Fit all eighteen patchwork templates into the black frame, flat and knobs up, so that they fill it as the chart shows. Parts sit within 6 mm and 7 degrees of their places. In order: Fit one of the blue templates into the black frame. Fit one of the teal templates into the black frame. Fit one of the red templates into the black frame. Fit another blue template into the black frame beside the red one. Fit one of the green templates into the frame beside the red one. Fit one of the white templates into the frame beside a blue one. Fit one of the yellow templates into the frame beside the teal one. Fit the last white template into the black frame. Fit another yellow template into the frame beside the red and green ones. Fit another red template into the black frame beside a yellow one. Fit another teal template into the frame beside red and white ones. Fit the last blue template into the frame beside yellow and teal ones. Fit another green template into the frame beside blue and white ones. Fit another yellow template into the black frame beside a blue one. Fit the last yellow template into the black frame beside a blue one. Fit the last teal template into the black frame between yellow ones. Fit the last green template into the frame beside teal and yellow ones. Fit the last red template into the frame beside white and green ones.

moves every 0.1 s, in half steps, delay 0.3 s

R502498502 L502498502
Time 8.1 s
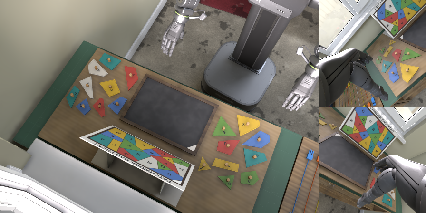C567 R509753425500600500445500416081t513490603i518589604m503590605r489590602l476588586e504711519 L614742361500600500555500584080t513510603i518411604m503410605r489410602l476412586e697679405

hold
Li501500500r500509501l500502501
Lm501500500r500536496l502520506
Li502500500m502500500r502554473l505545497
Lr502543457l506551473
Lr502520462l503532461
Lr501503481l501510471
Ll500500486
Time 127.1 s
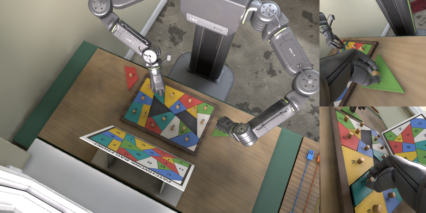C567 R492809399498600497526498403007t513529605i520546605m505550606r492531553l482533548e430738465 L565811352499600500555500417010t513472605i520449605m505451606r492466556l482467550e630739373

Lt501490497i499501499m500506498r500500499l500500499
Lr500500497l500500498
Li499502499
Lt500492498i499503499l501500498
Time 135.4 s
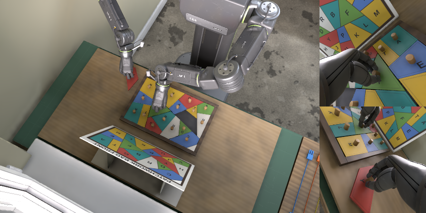C567 R455811423500600501500501400007t513528605i520547605m505549607r492531553l482533546e428732507 L489809379502600498529501596013t513474605i520448605m505448606r492469553l483467547e557729375

R530444479500494500500e496486483 L527442491504500504500m500498499r500498502l500500501e529446487
R557442455498486500500e489484445 L557440473l500500502
R581450436500482500500e485484406 L589446457
R601466417500476500500e487486368 L620458442e614444463
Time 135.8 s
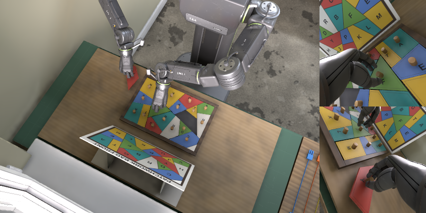C567 R457805421500600500502500400007t513529605i520547605m505549607r492531553l482533546e428731507 L490803379501600499529501596026t513480605i520441605m505441605r492467555l482467548e558722375

R614482409500474500500e497490345 L641470432e638450465
R620494403500472500500e510496334 L656482427e653460473
R624496404498470500500e527500332 L660492427e665474482
R624498402498470500500e542500337 L662496428e671492495
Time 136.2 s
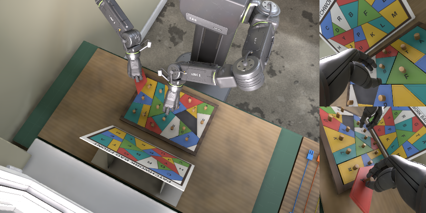C567 R471798408500600501514501401007t513529605i520547605m505549607r492531553l482533546e426728488 L507795369500600499529501596027t513480605i520441605m505441605r492466556l482467550e575713369

R624498402498470500500e556500345 L660500427502498500500e690528507
R624498402498470500500e565500350 L660500425e709560525
R624498400498472498500e576500359 L660500425e700570546
R624498402498472498500e589500370 L654500429e679568564
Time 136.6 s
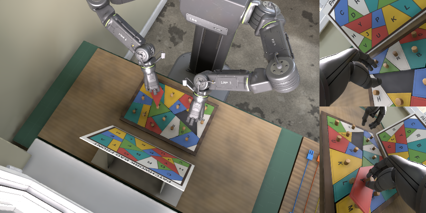C567 R489798394500600501528501404007t513529605i520547605m505549607r492531553l482533546e429728467 L530794358500600500529501596027t513480605i520441605m505441605r492466556l482467550e596710366

R620500403498472498500e596500381 L637500437498500498500
R609506412498474500500 L605500454
R592514423496478500500 L571500469
R566524444498484500500 L538500484
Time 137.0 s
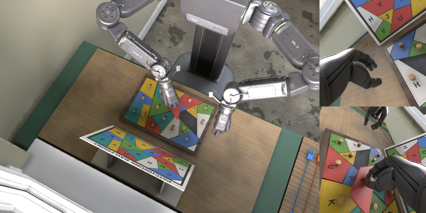C567 R511798375500600501546501411007t513529605i520547605m505549607r492531553l482533546e445727438 L558794344499600501529500596027t513480605i520441605m505441605r492466556l482467550e635722375

R542530466498490498500 L517498494
R520532484
R507530495
R500520500
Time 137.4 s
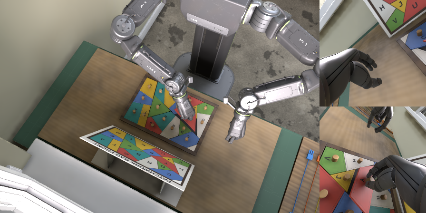C567 R524801364499600501555502416007t513529605i520547605m505549607r492531553l482533546e455729428 L567795340500600500529500596027t513480605i520441605m505441605r492466556l482467550e643723380

R498510502498500500500
hold
hold
hold
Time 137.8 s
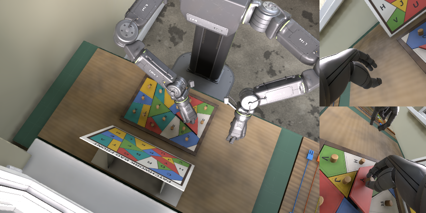C567 R525806363500600501556501417007t513529605i520547605m505549607r492531553l482533546e459733426 L568794340500600500529500596027t513480605i520441605m505441605r492466556l482467550e644723380

hold
R500498502
R498498504 L498498504
L496498504
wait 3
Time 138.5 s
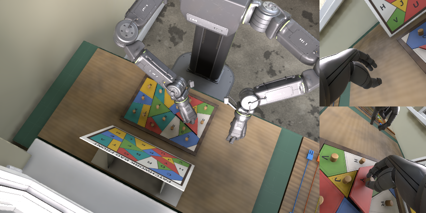C567 R525806363500600500556500417007t513529605i520547605m505549607r492531553l482533546e458733426 L567794340500600500529500596027t513480605i520441605m505441605r492466556l482467550e643723380

R497502506489498507500
R497504508481496512500
R499504506481496510500
R500504504e500504500
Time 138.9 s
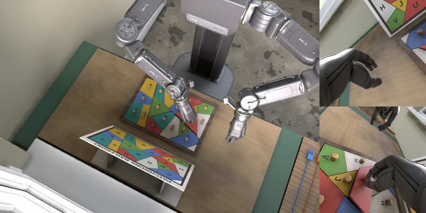C567 R525806363499600499556500417007t513529605i520547605m505549607r492531553l482533546e458733426 L567794340500600500529500596027t513480605i520441605m505441605r492466556l482467550e643723380

R502506504
R500508504
R500508504
R500508502
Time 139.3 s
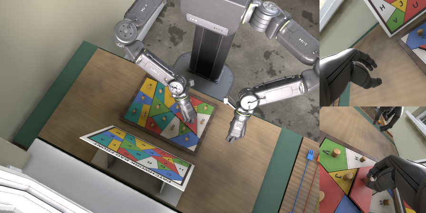C567 R525807363495599491557496418007t513529605i520547605m505549607r492531553l482533546e458735427 L567794340500600500529500596027t513480605i520441605m505441605r492466556l482467550e643724380

R500506502
R500504502
hold
hold
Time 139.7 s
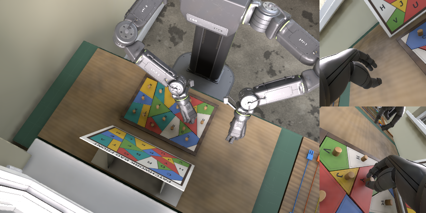C567 R525809363495599491558496418007t513529605i520547605m505549607r492531553l482533546e458736427 L567794340500600500529500596027t513480605i520441605m505441605r492466556l482467550e643724380

hold
R500500502t500506499m500497499r500499501
Rt500502500i500499500m500499500r500500501
Rt500499500i500501500m500501500r500501500
R498500504t500499500i500502500m500501500r500501499
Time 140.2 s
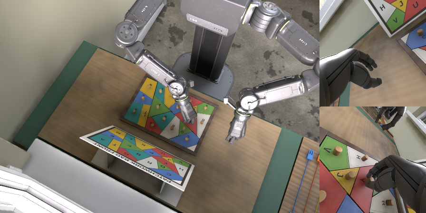C567 R525809363495599491558496418007t513529605i520547605m505549607r492531553l482533546e458736427 L567794340500600500529500596027t513480605i520441605m505441605r492466556l482467550e643724380

Rt500498500i500502500m500502500
R498498504t500498500i500503500m500503500
R500484502t500495500i500506500m500507499r500500501l500500501
R498468504t500492499i500509500m500509498r500501501
R491452507502500498500t500495499m500506498l500500502
R479444512506500497500r500502502l500500503
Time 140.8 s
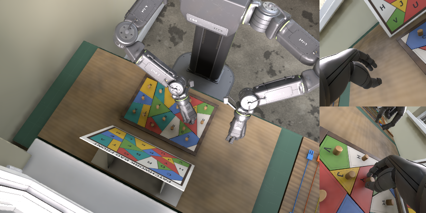C567 R525809363495599491558496418012t512526605i521549605m506552607r492531553l482533546e458736427 L567795340500600500529500596027t513480605i520441605m505441605r492466556l482467550e643724380

R449442523511500493500i499502500l500500501
R418446538515500491500l500500501e445436547
R386458555513500493500m500499500l500500501
R367468565509500495500
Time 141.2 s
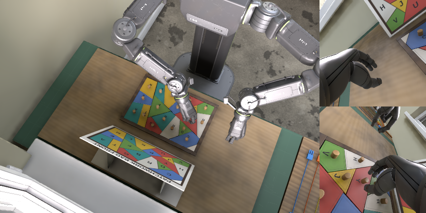C567 R523802364496600493557497418026t512520604i521558605m506560605r492532554l482533549e454729429 L567795340500600500529500596027t513480605i520441605m505441605r492466556l482467550e643724380

R354482574
R350492576
R350496578
R350500578e441500627
